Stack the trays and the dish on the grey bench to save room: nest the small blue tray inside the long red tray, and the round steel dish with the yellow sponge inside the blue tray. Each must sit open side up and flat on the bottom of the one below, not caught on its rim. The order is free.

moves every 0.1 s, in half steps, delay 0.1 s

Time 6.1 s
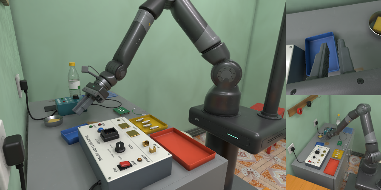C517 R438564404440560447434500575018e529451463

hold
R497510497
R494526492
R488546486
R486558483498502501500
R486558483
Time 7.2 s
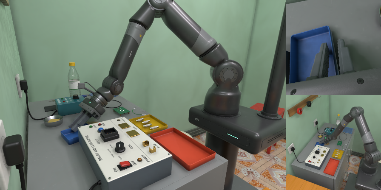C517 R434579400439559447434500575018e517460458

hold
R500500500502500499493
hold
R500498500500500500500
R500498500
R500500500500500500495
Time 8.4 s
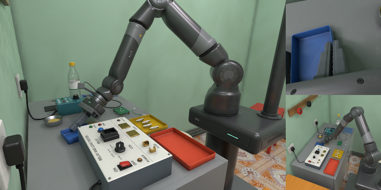C517 R434579400440559447434500575003e517460458

R497462503
R497430500500498500500
R502404499500496500504
R518394493498488501500e561460558
R540404485498478501500
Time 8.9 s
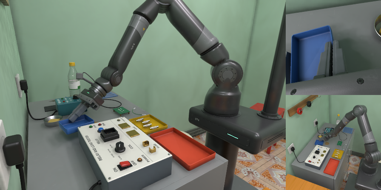C517 R434567400440560446433500574002e524454461

R559424480498470501500e556476560
R575450471500464500500e548474523
R590476467500460500500e537474495
R596496465499458498500e527480488
R597502466499458498500e518486487
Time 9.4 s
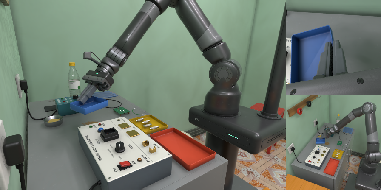C517 R449551395455559433417499555003e537447470

R597506466499458498500
R598508468499456498500
R598508468499456498500
R597506469499458498500
R597506469500458500500
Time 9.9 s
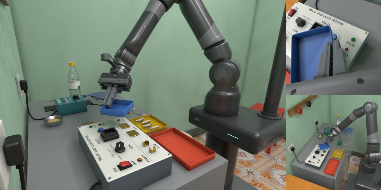C517 R473552386482559421402500522003e541444468

R597506469500458500500
R597506469500458500500
R596506472499458498500
R595508473499458498500e492502491
R595512473500460500500e488504492
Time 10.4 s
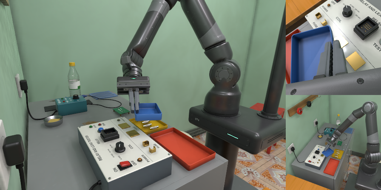C517 R497554379511559420401500486003e542442464

R595518473500460500500
R593530474500460500500
R581552479502464499500
R564566483502472499500
R536564491499484498500
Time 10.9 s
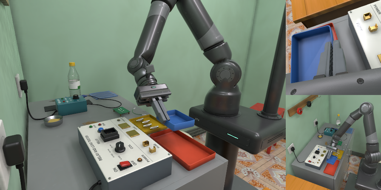C517 R520560372537559429411500454003e536446461

R513548497500494500500
R501524502
R500506500
R500500500500500500500
hold
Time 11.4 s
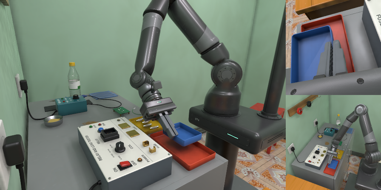C517 R525571371543559432415500447003e526453461

hold
R500500497
R501504494
R502506490
R505506491
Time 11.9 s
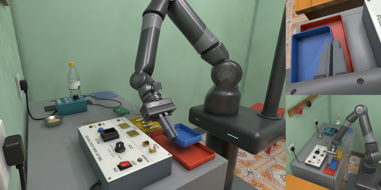C517 R525571370543559432415500447003e525453460

R505504491500502500500
R504506492
R502506490
R504506489
R502506490
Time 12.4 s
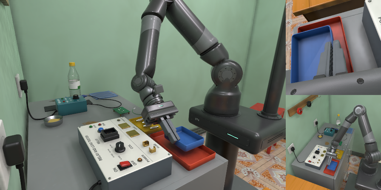C517 R526573368542559431415500448003e523455460

R504506492
R504506492
R506506492
R505508491
R506508492
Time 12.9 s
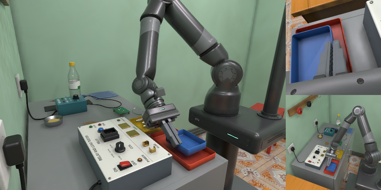C517 R527575365542559431415500448003e520457459

R504506492
R505506493
R505506491
R506506492
R505506493
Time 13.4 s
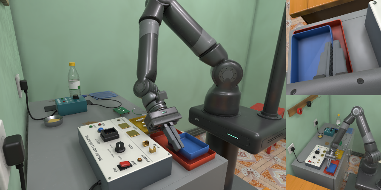C517 R529577363542559431415500448003e518459458

R505508493
R505508493
R503508495
R502508496
R500508497
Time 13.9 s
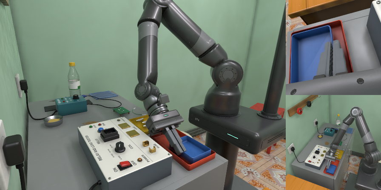C517 R530579362542559431415500448003e516461457

R500498500
hold
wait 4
R500500500500500500510
hold
hold
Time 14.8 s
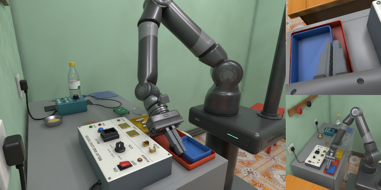C517 R530579361542559431415500448003e516461457

hold
hold
hold
R500490500
R498470501
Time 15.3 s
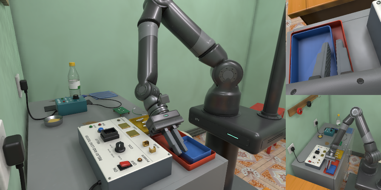C517 R530578361542559431415500448013e516461457

R495448507
R488432520
R483430527
R482440528
R488460520
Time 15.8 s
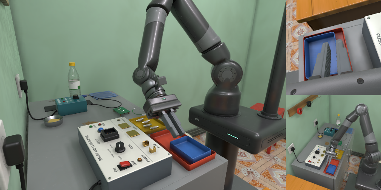C517 R527564365542559431415500448013e529450457

R493480511
hold
hold
hold
R487492506500508500540
R472484510500516500540
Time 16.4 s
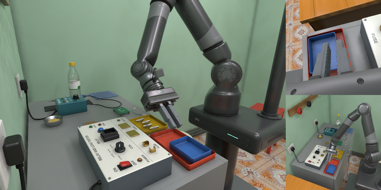C517 R526561367542559431415500448013e534446457

R452482517500526500540
R437486521500534500540
R428490526500538500540
R426494527500540500540e513498528
R425496526498540501540
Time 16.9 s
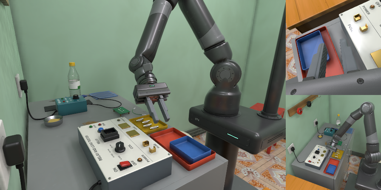C517 R514557372526559423405501469030e540443461

R426496527498540501540
R426496527500538500540
R425498529500538500535
R425498529500540500500
R426498530500540500500
